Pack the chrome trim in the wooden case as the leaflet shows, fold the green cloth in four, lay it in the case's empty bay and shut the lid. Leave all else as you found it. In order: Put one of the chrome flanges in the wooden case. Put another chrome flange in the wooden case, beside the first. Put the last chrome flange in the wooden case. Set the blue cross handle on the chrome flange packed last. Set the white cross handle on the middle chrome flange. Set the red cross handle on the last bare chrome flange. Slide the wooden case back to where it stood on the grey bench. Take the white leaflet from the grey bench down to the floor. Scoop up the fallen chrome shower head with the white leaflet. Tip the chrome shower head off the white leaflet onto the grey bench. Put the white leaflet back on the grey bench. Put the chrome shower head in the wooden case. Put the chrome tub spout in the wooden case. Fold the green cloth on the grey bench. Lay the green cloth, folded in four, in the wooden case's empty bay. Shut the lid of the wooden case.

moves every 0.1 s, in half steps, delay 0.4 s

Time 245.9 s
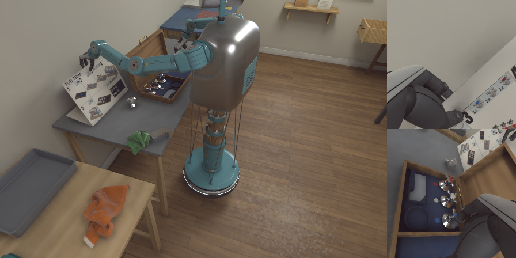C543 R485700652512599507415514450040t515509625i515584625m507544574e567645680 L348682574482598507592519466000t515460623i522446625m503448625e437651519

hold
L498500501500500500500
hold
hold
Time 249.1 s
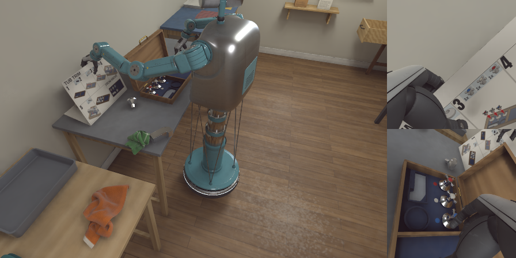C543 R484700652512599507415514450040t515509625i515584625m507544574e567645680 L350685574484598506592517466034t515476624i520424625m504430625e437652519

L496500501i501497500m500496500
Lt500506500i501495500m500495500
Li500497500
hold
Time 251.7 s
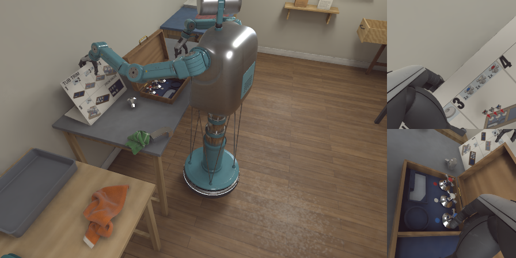C543 R484700652512599507415514450040t515509625i515584625m507544574e567653682 L348685574485599506593516466056t515489624i521418625m504418625e434659519

Re493528508 Le486528501
Re492528509 Le486528501
Re490528507 Li500501500e485528504
Re490528507 Le485528504
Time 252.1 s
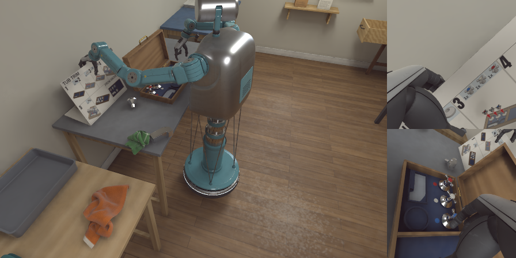C543 R485700652512599507415514450040t515509625i515584625m507544574e566659684 L348685574485599506593516466056t515489624i521418625m504418625e431665519

Re489530508 Le485526504
Re489530508 Le485526504
Re489528508 Le485526504
Re486528508 Le484524505
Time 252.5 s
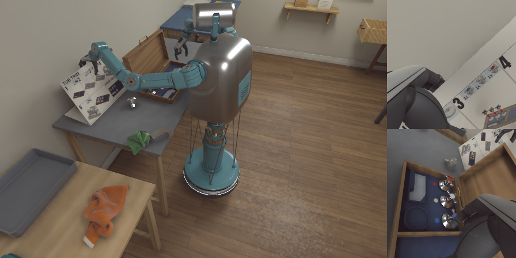C543 R485700652512599507415514450040t515509625i515584625m507544574e564665685 L348685574485599506593516466056t515489624i521417625m504418625e428671520

R500502500e486530508 Le484524505
Re484530509 L500500500e485524506
Re488524507 L500502500e486520505
Re489518506 Le491514504
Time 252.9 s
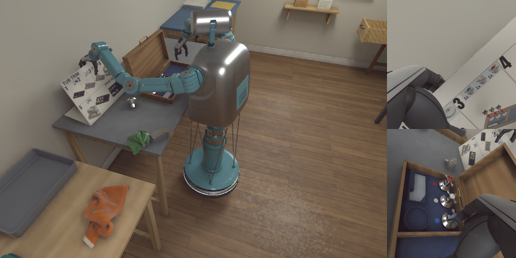C543 R485700652512599507415514450040t515509625i515584625m507544574e561671687 L348685574485599506593516466056t515489624i521417625m504418625e425677520

Re492514503 Le492510503
R500502500 Li499501499
Re497508502 Le497506502
L500502500
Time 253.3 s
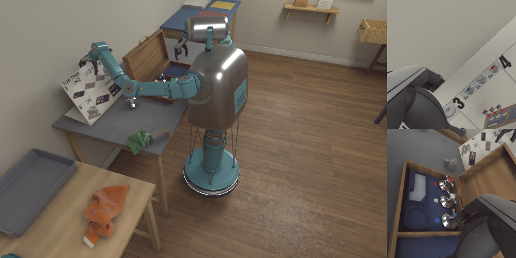C543 R484700652512599507415514450040t515509625i515584625m507544574e559676689 L348685574485599506593516466056t515489624i521417625m504418625e422681521

hold
Li500501501
hold
R500502500 Li501501501
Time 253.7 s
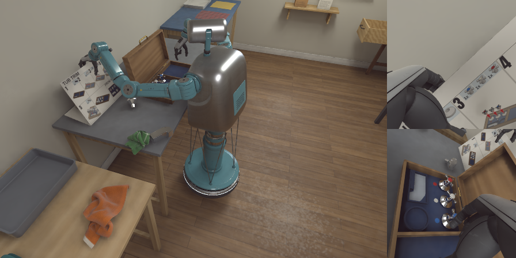C543 R485700652512599507415514450040t515509625i515584625m507544574e558678689 L348685574485599506593516466056t515489624i521418625m504418625e421683522

hold
L500500500499500498500
L498498501498500497500t500494500i500504500m500502500
L497496502498500494500t501487499i500508499m500504500
L497496502t501479497i499513498m500507499
L496496501498502497500t501483497
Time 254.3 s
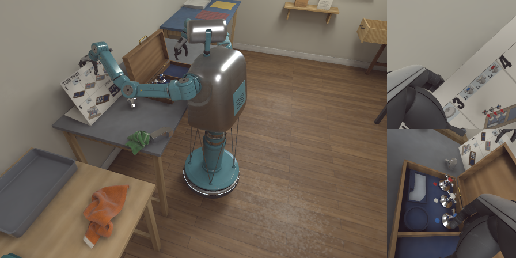C543 R484700652512599507415514450040t515509625i515584625m507544574e558677689 L348686574485599506593516466056t515489624i521418626m504418625e421682522

L494496502496502495500t501486497i500509499m500505499
L494496502498500494500t500497499i500502500m500501500
L495496504499500496500t500496499i500503500m500501500
L496496501499500496500t500502501i500499500m500499500
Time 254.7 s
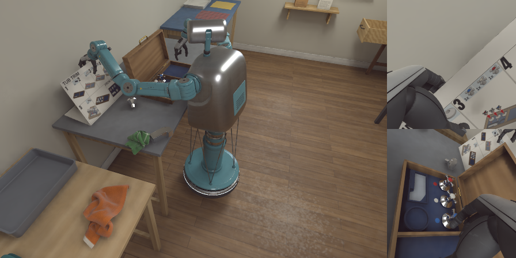C543 R484700652512599507415514450040t515509625i515584625m507544574e558677689 L348685574488599505593512466032t516473623i521428624m504423625e421679524

L496494501498500494500t500498499i500502499m500501499
L494494502t500503501i500499500m500499500
L495496504498500497500t500498499i500502499m500501500
L494496502496500495500t500503500i500499500m500499500
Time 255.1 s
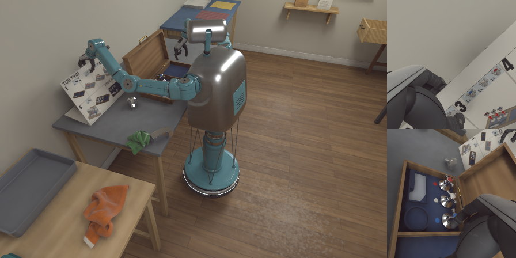C543 R484700652512599507415514450040t515509625i515584625m507544574e558677689 L347684575492600503593508465021t516465621i521433624m504426624e422674526

L496496501498500494500t500498499i500502499m500501500
L497494502499500496500t500502501i500499500m500499500
L494494502499500496500t500498500i500503500m500501500
L496496501498500497500t500497500i500503500
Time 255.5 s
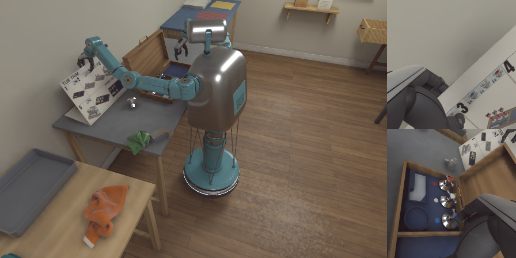C543 R484700652512599507415514450040t515509625i515584625m507544574e558677689 L346683575496600502594504465021t516465621i521433624m504426624e423669530

L498498501t501486496i500514497m500511499
Lm500511499
L500500500t501489497i500511498m500510499
Lt500495499m500506499
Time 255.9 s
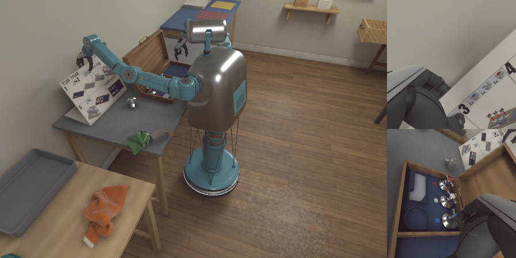C543 R484700652512599507415514450040t515509625i515584625m507544574e558677689 L345682575500600500594500465021t516466621i521432624m504426624e424662533

Lt500494498i499507498m500504499
Lt501491497i499511497m500505500
Lm500505500
Lt501490496i500512496m500505499
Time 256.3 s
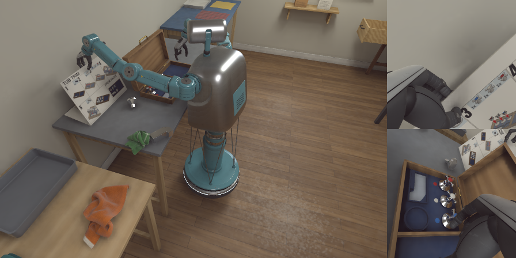C543 R484700652512599507415514450040t515509625i515584625m507544574e558677689 L345682575500600500594500465001t517455619i521442623m504438623e424662533

Lt501488495i500513495m500506498
Lm500505499
hold
Lt501487495i499513495
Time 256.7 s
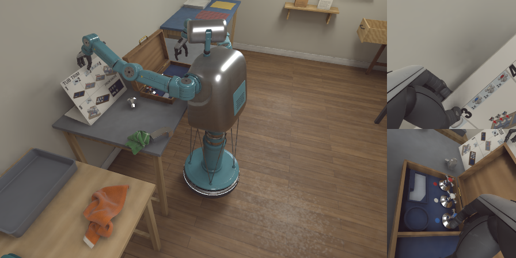C543 R485700652512599507415514450040t515509625i515584625m507544574e558677689 L345682575500600500594500465000t517455620i521443624m504442623e424662533

Li499514495m500505498
hold
Lt502486494i499515494m500507498
L502500499
L506494498
L509486496
L514478495
L521476492
L532482489t502483492i499515494m501506497
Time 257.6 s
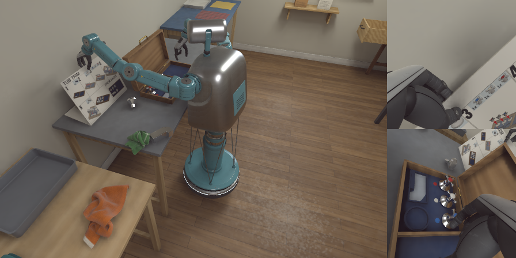C543 R484700652512599507415514450040t515509625i515584625m507544574e558678689 L345681575500600500594500465000t517456621i521444624m504443625e424662533

L539490485
L544496485
L539502485
L532508489
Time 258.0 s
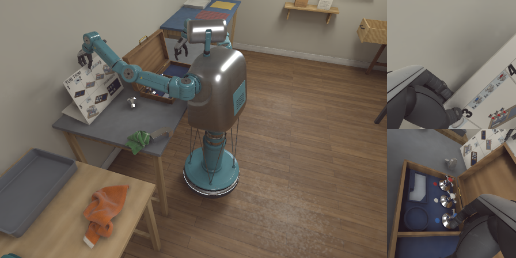C543 R484700652512599507415514450040t515509625i515584625m507544574e558677689 L349678574500600500594500465000t517456621i521444624m504444624e423666529

L515516496
L497520502
L482518506
L476514508499500498500
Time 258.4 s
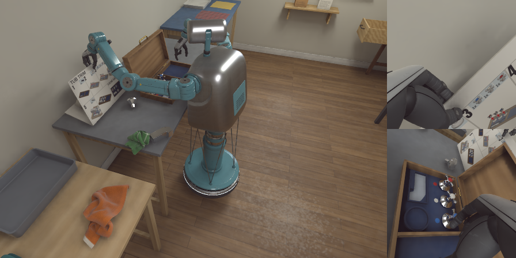C543 R484700652512599507415514450040t515509625i515584625m507544574e558677689 L357678571500600500594500465000t517456621i520444624m504444624e421675524

L473516511
L471516512
L473516511
L474516509
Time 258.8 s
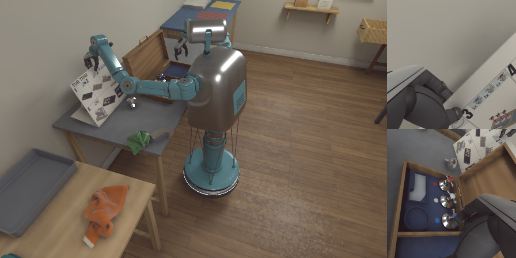C543 R485700652512599507415514450040t515509625i515584625m507544574e558677689 L356681571500600500594500465000t517456621i520444625m504444624e421675525

L476514511
L476514511
L479512508
L485510506
